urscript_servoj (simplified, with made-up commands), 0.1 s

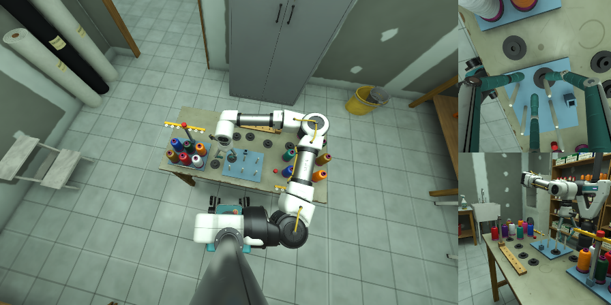R joints 102 22 -103 107 -84 79 -42, 411 29 119, 0 0 -100, 58 -82 0, 43, tips 0 -28 199, 24 14 199, -24 14 199. Torso joints 335. Base. Camera 75 -4 1034, 36 2 -93, 3 -100 0
servoj([1.7886, 0.3861, -1.7962, 1.8637, -1.4711, 1.3756, -0.7357])
rq_move(193)
set_thumb([0.000, -0.028, 0.199])
set_index([0.024, 0.014, 0.199])
set_middle([-0.024, 0.014, 0.199])
set_torso([0.335])
set_base([0.000, 0.000, 0.0000])

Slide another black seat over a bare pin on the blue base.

servoj([1.7408, 0.2599, -1.8035, 1.8122, -1.5007, 1.3480, -0.6549])
set_index([0.024, 0.013, 0.199])
